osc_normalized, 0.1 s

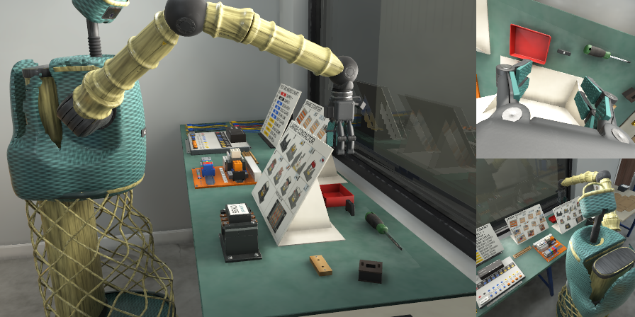R 886 -270 216, -1 1 -100, 19 -98 -1, 88. Base. Camera 671 -1631 565, -7 96 -27, 100 6 -3

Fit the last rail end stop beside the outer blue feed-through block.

[0.021, -0.026, -0.140, 0.000, 0.000, 0.000, -0.56, 0.000, 0.000, 0.000]
